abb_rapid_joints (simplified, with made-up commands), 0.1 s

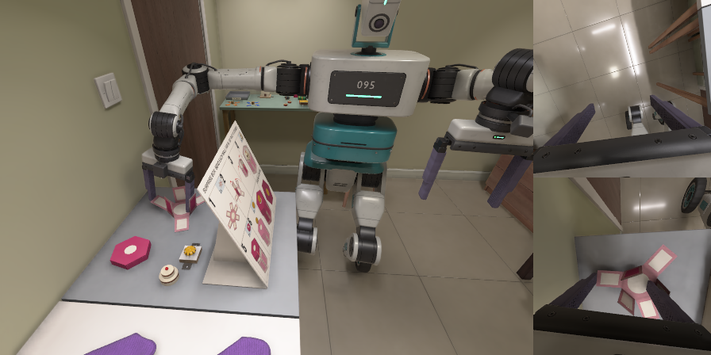R joints 100 81 -110 94 -99 83 16, 411 -544 24, 0 -18 -98, 4 98 -18, 115. L joints 108 46 -93 107 105 -96 62, 426 199 172, 0 0 -100, 0 -100 0, 128. Torso joints 199. Base. Camera 943 -115 512, -82 -19 -55, -22 98 -1
T_ROB_R: MoveAbsJ [100.4,80.8,-109.7,93.8,-99.0,82.7,16.2], v10, fine, tool0;
T_ROB_R: g_MoveTo 114.9;
T_ROB_L: MoveAbsJ [108.4,46.1,-92.9,107.1,105.3,-96.1,61.5], v10, fine, tool0;
T_ROB_L: g_MoveTo 128.0;
Set_torso [198.8];
Set_base [0.0,0.0,0.0];

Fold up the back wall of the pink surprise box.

T_ROB_R: MoveAbsJ [99.5,79.6,-110.8,96.2,-103.1,83.1,20.5], v100, fine, tool0;
T_ROB_R: g_MoveTo 112.4;
T_ROB_L: MoveAbsJ [108.4,45.8,-92.9,106.8,105.4,-96.2,61.5], v20, fine, tool0;
Set_base [-0.1,0.0,0.0];
